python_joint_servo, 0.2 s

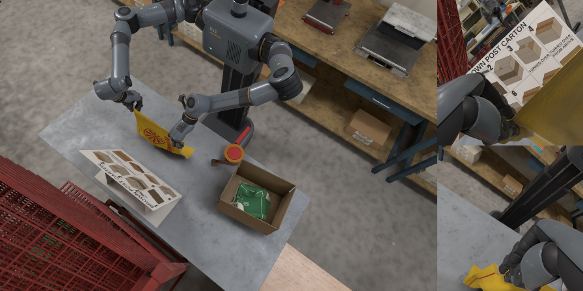R joints 74 56 -67 86 111 -104 -124, 565 -210 257, 20 0 -98, -97 15 -20, 0, tips 10 41 123, 23 44 123, 6 54 127, -13 48 121. L joints 113 57 -125 123 43 -47 108, 571 68 256, 7 2 -100, -99 11 -7, 0, tips 16 -40 124, 24 -50 125, 6 -48 125, -13 -48 121. Torso joints 737. Base. Camera 907 447 1299, -37 -19 -91, -58 81 7
right.servo_j([1.300, 0.978, -1.164, 1.502, 1.940, -1.816, -2.168])
right.gripper.move(0.000)
right.move_thumb(0.010, 0.041, 0.123)
right.move_index(0.023, 0.044, 0.123)
right.move_middle(0.006, 0.054, 0.127)
right.move_ring(-0.013, 0.048, 0.121)
left.servo_j([1.977, 0.999, -2.188, 2.155, 0.748, -0.828, 1.878])
left.gripper.move(0.000)
left.move_thumb(0.016, -0.040, 0.124)
left.move_index(0.024, -0.050, 0.125)
left.move_middle(0.006, -0.048, 0.125)
left.move_ring(-0.013, -0.048, 0.121)
torso.move(0.737)
base.move(0.000, 0.000, 0.000)

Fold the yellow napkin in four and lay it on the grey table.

right.servo_j([1.295, 0.939, -1.173, 1.442, 1.913, -1.811, -2.199])
right.move_thumb(0.020, 0.068, 0.111)
right.move_index(0.023, 0.035, 0.118)
right.move_middle(0.006, 0.041, 0.120)
right.move_ring(-0.012, 0.047, 0.121)
left.servo_j([1.935, 0.981, -2.182, 2.111, 0.711, -0.808, 1.893])
left.move_thumb(0.021, -0.068, 0.112)
left.move_index(0.023, -0.033, 0.118)
left.move_middle(0.006, -0.040, 0.121)
